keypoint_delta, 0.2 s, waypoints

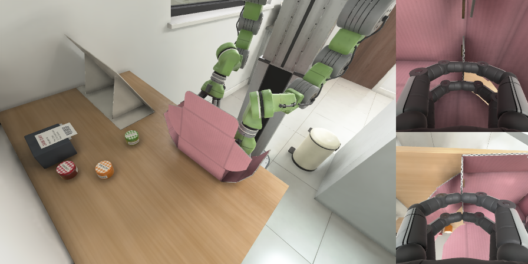R 81 517 611, -27 91 -32, 77 0 -64, 0, tips 18 -7 131, 18 6 132, -18 6 132, -18 -7 132. L 176 548 375, -17 96 -20, 77 0 -64, 0, tips 18 6 128, 18 -4 128, -18 -5 130, -18 5 130. Base. Camera 619, 8 72 69, 99 -11 0

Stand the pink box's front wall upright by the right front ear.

R498507494501500502501500502t500502498i500495497m500494497r500506497 L500514499501500501501500501t500482488i500527478m500529475r500472475 B500500500
